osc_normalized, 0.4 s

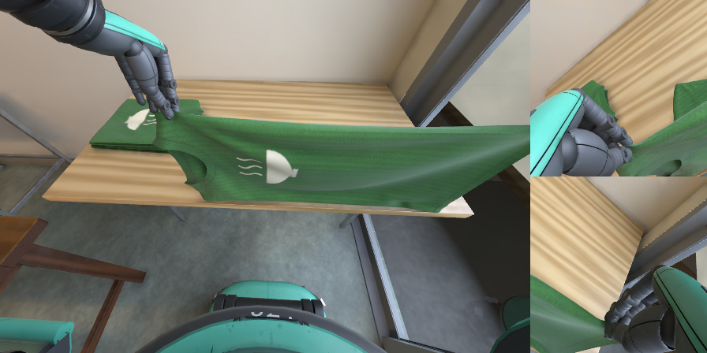R 399 -438 1081, -2 -1 -100, 100 0 -2, 0, tips 15 39 125, 22 53 126, 4 53 126, -13 47 122, -28 49 109. L 404 181 1085, -5 0 -100, -100 -1 5, 0, tips 15 -39 125, 21 -52 126, 4 -49 126, -12 -47 121, -28 -49 109. Base. Head 3 46. Camera 144 4 1260, 58 4 -81, 5 -100 -1

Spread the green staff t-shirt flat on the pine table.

[0.061, 0.003, -0.045, 0.003, -0.026, 0.000, 1.00, 0.000, 0.000, 0.000, 0.000, 0.000, 0.000, 0.000, 0.000, 0.000, 0.000, 0.000, 0.000, 0.000, 0.000, 0.000, 0.063, 0.002, -0.049, 0.002, -0.011, 0.001, 1.00, 0.000, 0.000, 0.000, 0.000, 0.000, 0.000, 0.000, 0.000, 0.000, 0.000, 0.000, 0.000, 0.000, 0.000, 0.000, 0.000, 0.000, 0.000, 0.000, 0.000]
